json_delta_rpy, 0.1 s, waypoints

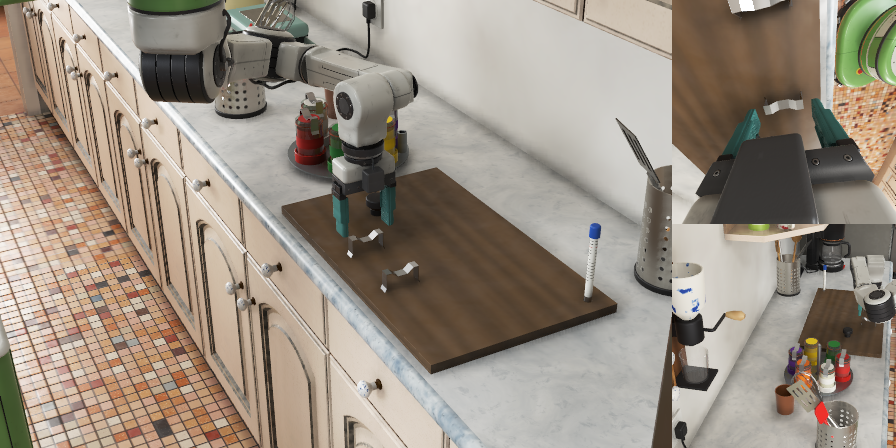R 601 -62 974, 0 -1 -100, -100 0 0, 75. Base. Camera -70 -1427 1824, 36 79 -49, 90 -43 -3

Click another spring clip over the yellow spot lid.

{"arm": {"position": {"x": 0.0, "y": 0.0, "z": -4.0}}, "base": {"forward": 0.1, "left": 0.1, "turn_left": 0.0}}
